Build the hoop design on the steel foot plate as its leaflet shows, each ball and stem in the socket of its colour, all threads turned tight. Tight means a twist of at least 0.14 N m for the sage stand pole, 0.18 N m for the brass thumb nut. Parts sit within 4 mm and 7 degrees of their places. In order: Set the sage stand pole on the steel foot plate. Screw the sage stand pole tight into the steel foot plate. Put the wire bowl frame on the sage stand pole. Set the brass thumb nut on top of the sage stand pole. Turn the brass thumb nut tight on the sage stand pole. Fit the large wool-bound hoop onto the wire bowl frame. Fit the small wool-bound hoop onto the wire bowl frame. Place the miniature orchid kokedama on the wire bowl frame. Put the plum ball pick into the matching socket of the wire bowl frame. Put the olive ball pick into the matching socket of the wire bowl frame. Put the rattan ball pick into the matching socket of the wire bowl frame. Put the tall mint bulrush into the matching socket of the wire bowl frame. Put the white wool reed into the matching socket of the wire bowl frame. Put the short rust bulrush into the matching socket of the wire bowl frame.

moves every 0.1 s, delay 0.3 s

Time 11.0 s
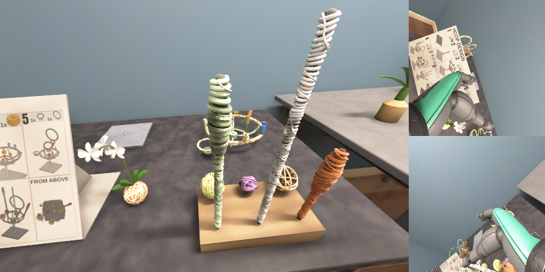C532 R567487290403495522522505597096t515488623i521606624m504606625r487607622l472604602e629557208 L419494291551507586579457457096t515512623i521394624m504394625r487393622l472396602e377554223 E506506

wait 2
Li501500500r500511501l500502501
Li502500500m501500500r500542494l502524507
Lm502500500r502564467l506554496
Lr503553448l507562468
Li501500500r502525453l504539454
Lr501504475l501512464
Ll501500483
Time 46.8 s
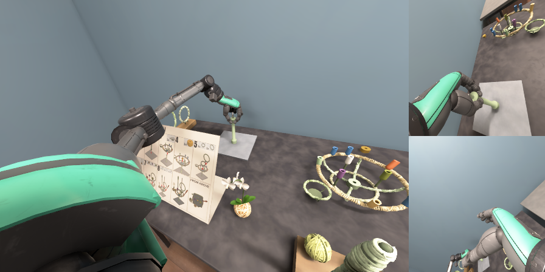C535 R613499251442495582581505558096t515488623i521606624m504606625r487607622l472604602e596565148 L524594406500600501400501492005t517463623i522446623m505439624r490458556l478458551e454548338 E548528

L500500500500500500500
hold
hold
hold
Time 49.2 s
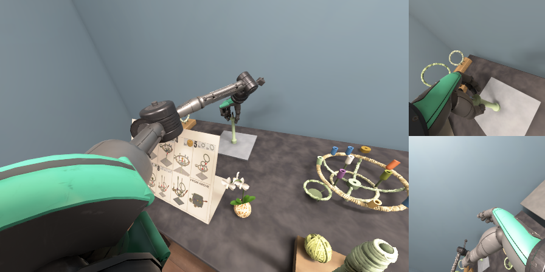C535 R613499251442495582581505558096t515488623i521606624m504606625r487607622l472604602e596565148 L523594409501600501565500424031t515476625i523430625m507430626r490460566l479460559e468547338 E548528

hold
Lt500494500i500504501m500506500
Lt500488500i500509501m500511500
Lt500494500i500512500m500508500
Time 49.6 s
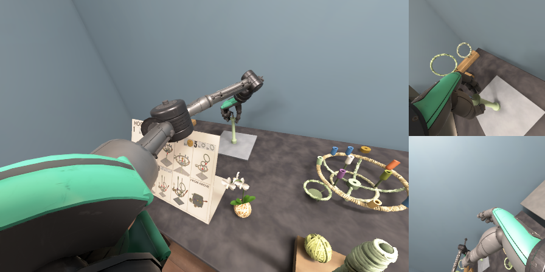C535 R613499251442495582581505558096t515488623i521606624m504606625r487607622l472604602e596565148 L524594409500600501573500432030t515476625i523430625m507430626r490460566l479461559e476547337 E548528

Lt500500499i500507499m500506499
Lt501495498i500502499m500501499
Lt501488497i500502499m499503498r500500499l500499499
Lt502481495i499505498m499506497r500500497l501500497
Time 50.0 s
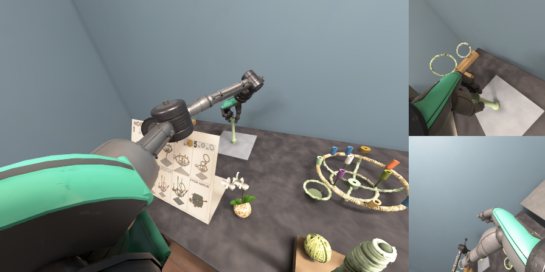C535 R613499251442495582581505558096t515488623i521606624m504606625r487607622l472604602e596565148 L524594409500600501573500432016t515471625i523440626m507439626r490460566l479461560e476547337 E548528

Lt502477493i499508497m499508497l501500497
Lr500500497l501499497
Lm500508497r500500497l501500497
Ll500500498
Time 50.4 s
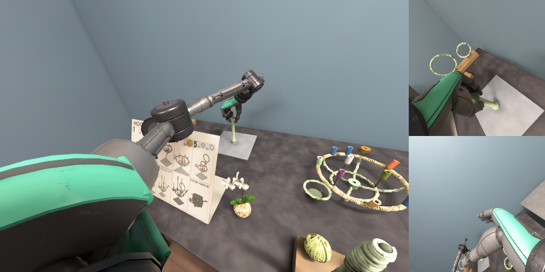C535 R613499251442495582581505558096t515488623i521606624m504606625r487607622l472604602e596565148 L524594409500600501573500432010t515468624i523444624m506442624r490460564l479461558e476547337 E548528

Li499502499r500500497l500500498
Lr500500497l500500498
Ll500499498
hold
L497498502500510500500t501481493r500499498l500499499
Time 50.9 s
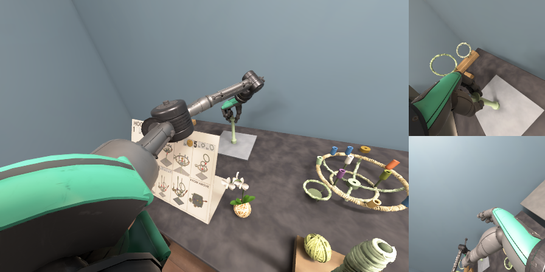C535 R613499251442495582581505558096t515488623i521606624m504606625r487607622l472604602e596565148 L524594409500600501573501432008t516467624i523446623m506442624r490460560l479461554e476547337 E548528

L498498502500530499500e462498505
L498499501500546499500
L497498500500553499500t498482493r499499499l500499499
L497498500499554499500
